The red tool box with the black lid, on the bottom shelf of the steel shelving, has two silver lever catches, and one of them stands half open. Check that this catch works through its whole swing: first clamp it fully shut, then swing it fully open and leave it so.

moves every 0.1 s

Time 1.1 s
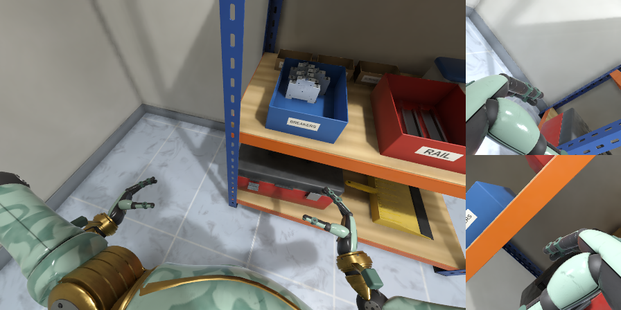C554 R554608292429499570570505571080t513490603i518589604m503590605e605574231 L445621306595497532530472409081t513510603i518411604m503411605e411567278

hold
R500502501501499498500 L504497503501501502500
R500504504501499495500 L511493508502503506500
R500507508502498491500 L519493515504504511500
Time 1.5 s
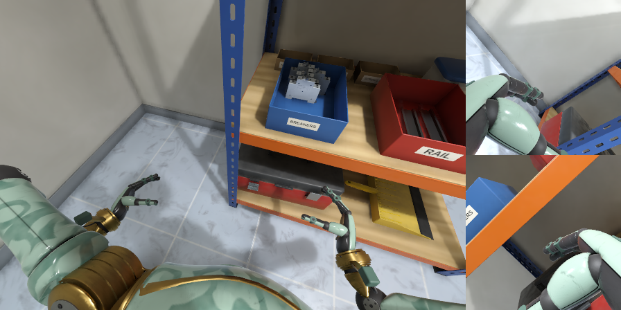C554 R554609293428502569569500572080t513490603i518589604m503590605e605574232 L448620308596503529529476407081t513510603i518411604m503411605e413564280

R500510511502496487500 L527496522506504516500
R498512513503495483500 L534501525509505519500
R496513514504495480500 L540507524511506522500
R495514514503495479500 L540510519512506522500
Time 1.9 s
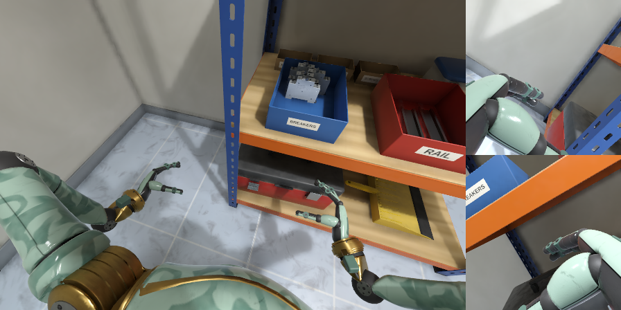C554 R552615299426519564561479576080t513490603i518589604m503590605e603574239 L464622319593527524525498403081t513510603i518411604m503411605e416561283

R495514514503495479500 L537511511513506520500
R495513514504495479500 L532511503515506518500
R495513513504495480500 L527511497516506517500
R495513513503495480500 L523512492518505517500
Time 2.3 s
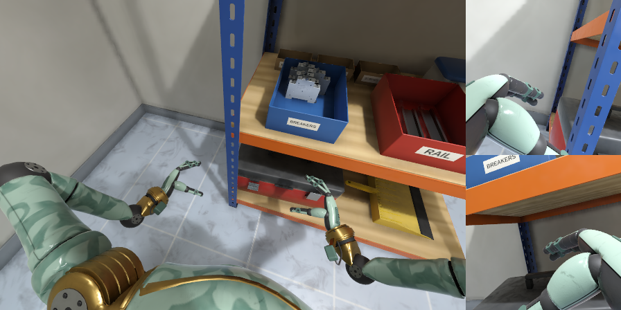C554 R550622305430538560545458579080t513490603i518589604m503590605e599574247 L477628320585546524514525404081t513510603i518411604m503411605e415569284

R495514514503495479500 L521514487519505518500
R494515515504494478500 L523517484519504519500
R494516516505494477500 L527520483519503518500
R494517516505494476500 L533524484519501518500
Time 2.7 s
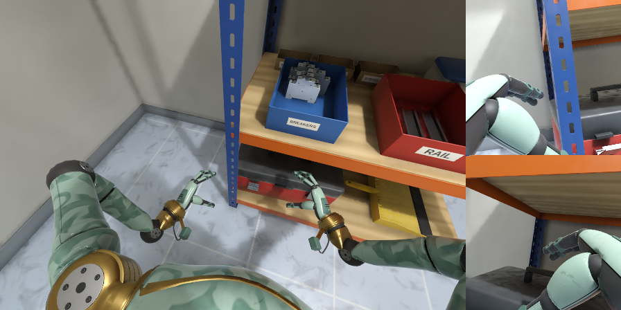C554 R548629312441557557520441578080t513490603i518589604m503590605e594573255 L488636314572560536498553415081t513510603i518411604m503411605e424580293

R494517516505494476500 L540527486518499518500
R494517516505494477500 L546526493517496518500
R494516515504494478500 L550522500516493518500
R495514513504495479500 L548515507514490518500
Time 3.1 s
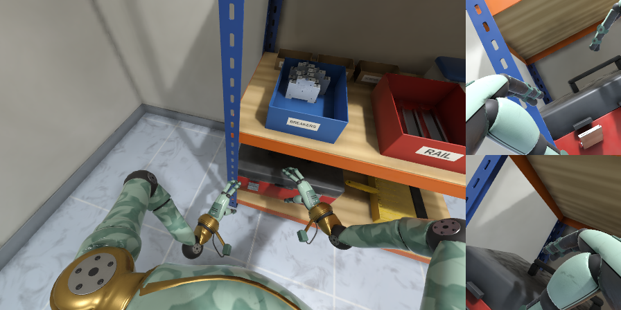C554 R545637319458570557490434574080t513490603i518589604m503590605e586574263 L507647313550565557487571431081t513510603i518411604m503411605e448599299

R495513511504495481500 L541508513512488516500
R496511509503496485500 L530503515510488513500
R497509507502497488500 L519500513509489511500
R497506505502497491500 L510499510507492508500
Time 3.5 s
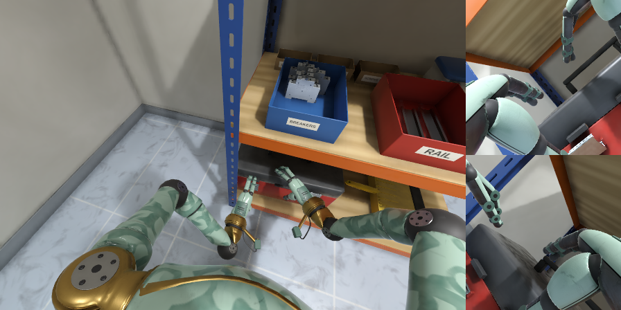C554 R544642323470576558471435570080t513490603i518589604m503590605e581575267 L518648319526563573485578439081t513510603i518411604m503411605e465606296

R498504503501498494500 L505499507505494506500
R499502502 L502499504
R500500501500500499500 L500499501501499501500
hold
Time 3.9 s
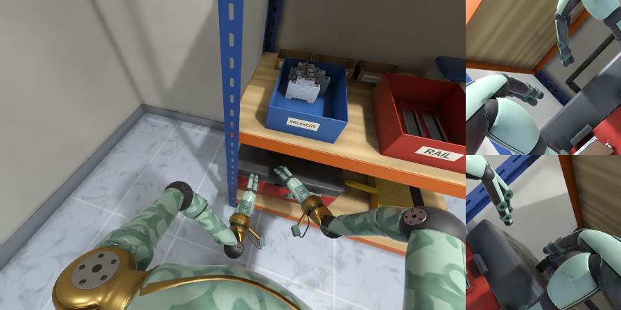C554 R544643324473577558468436570080t513490603i518589604m503590605e579575268 L519648321520561577484579441081t513510603i518411604m503411605e469606296

hold
R502508506 L503505509
R505516512 L507510518499500500500
R505518513 L508508523
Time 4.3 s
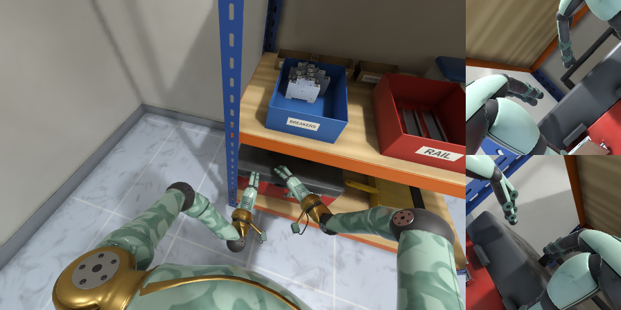C554 R545648328472577558468436570080t513490603i518589604m503590605e578579268 L521651326520562576484579440081t513510603i518411604m503411605e470607295

R503517510 L507503525
R501517505 L506496522
R500517502 L504491516499501500500
R500516500 L502490512
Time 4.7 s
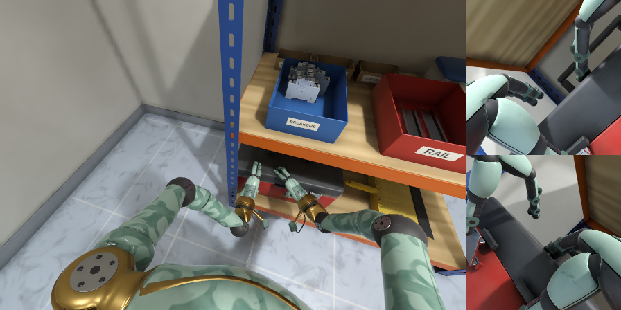C554 R546654330472576559468435569080t513490603i518591603m504593604e575587269 L523649335521562575484578440081t513511603i518411604m503411605e470604297

R500517499 L502491510499500500500
R499515499m500495502 L503494510
R499511498i499492503m500491503 L503496511498500501500
R498510498i499489505m499488504 L503498513e498498502
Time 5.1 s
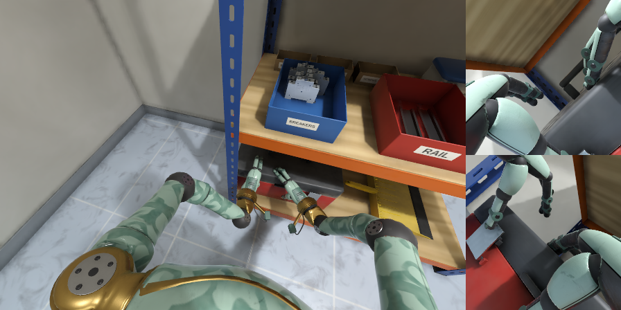C554 R546656331471574561469432567080t513490603i518597601m504599602e574592269 L525646340520564574483577438081t513512603i518411604m503411605e471601300

R498509497496500498500i500487505m499486504 L503499514
R498509496i500485506m500483505 L503500514
R498509495i500484506m501482504 L503501513t500492503
Ri501483506m501481504 L501501509t500486506
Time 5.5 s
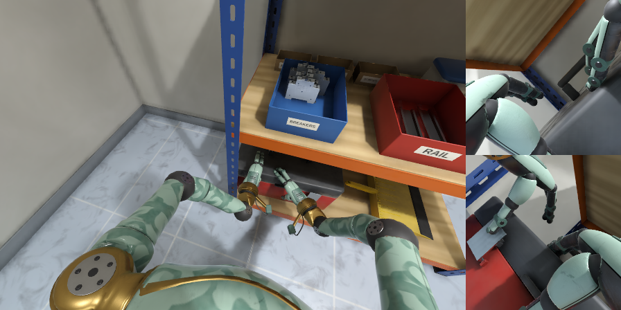C554 R546656330472573562469432567080t513489603i516596601m502598603e575591269 L526646344520566573482575437081t512523598i518411604m503411605e471600300

Ri501482506m502479504 L500501506t500482507
R498510496i502481506m502478504 Lt501479508
Ri502480506m502477504 Lt500475509
R499510497i502479506m502476503 L499501502t500480508i500503501m500503500
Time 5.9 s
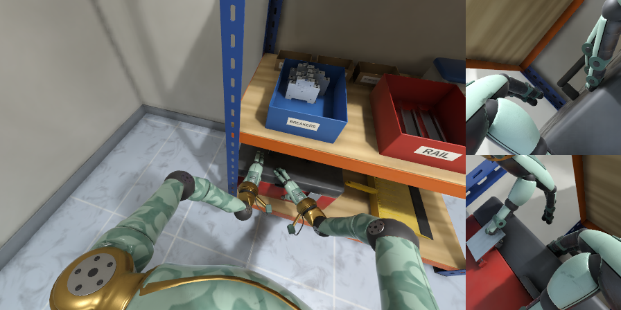C554 R546656331472573562470432567080t513490603i517594602m502596604e575591269 L526646344520566572482575436081t512523598i518411604m503411605e471600300

R500509499i502478506m502475503 L497502492t500479508i500505501
R500507502i502478506m502474503 L494504481t500481507i500504501
R500508501i501477506m502474503 L494502476501500500500
Rm501476502 L495500475499500500500t500491502i500503501m500503500
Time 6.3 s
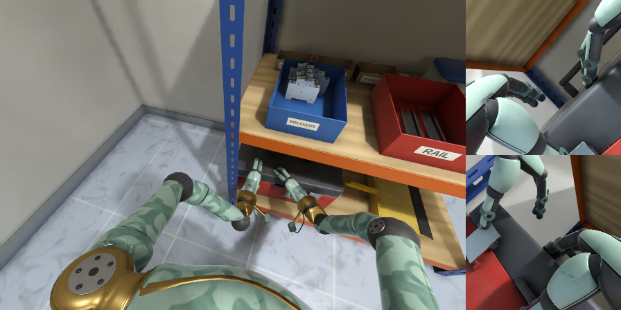C554 R546654332472573562469432566080t513490603i519589604m505590605e575590269 L524646336520565573483576437077t513504605i518416605m503413605e470601300

R500511498 L495504477498500500500t500492501i500505501m500505500
Ri499481504m499478501 L494509480t500500499i500503500m500503500
Ri499482504m499479501 L496513486498500501500t500500499i500502499m500505500
Ri498483504 L499516493497500501500t500500499i500505499m500505500
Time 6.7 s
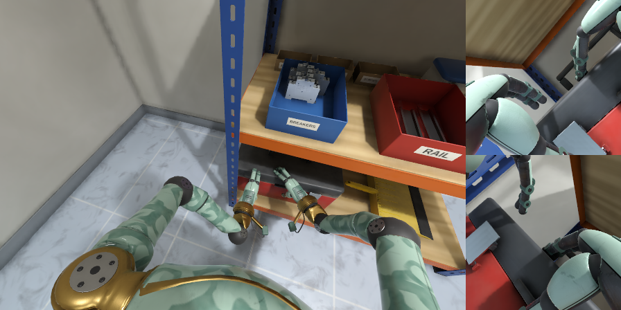C554 R546654332471573562469432566080t513490603i519587605m504589606e575590270 L522650329519568571482574435068t513501605i518420606m504419605e469604299

Rm499480501 L500517500t500497499i500503499m500505500
L501516505498500501500t500496500i500504500m500505500
Ri499484504 L502516506m500501500
Rm500481501 L502516505t500489500i500509500m500504500
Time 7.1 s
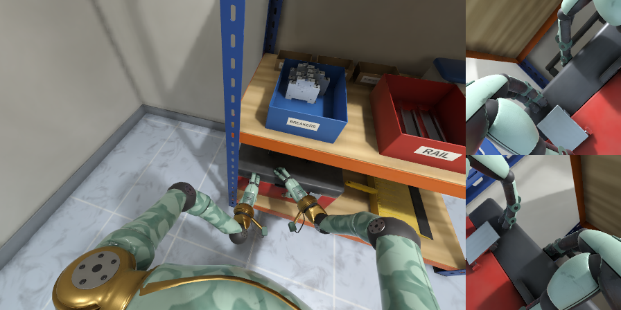C554 R546654332471573562469432566080t513490603i518587605m504588606e575590270 L523657330519569570481572434059t513496605i518426605m504425605e471607296

R500513498i499485503 L501515503t501480499i500514500m500507500
L500515502t501478498i500514499m500507500
Ri499485503 L500516499499500500500t500507500i500496500m500498500
Rm500481501 L499517498
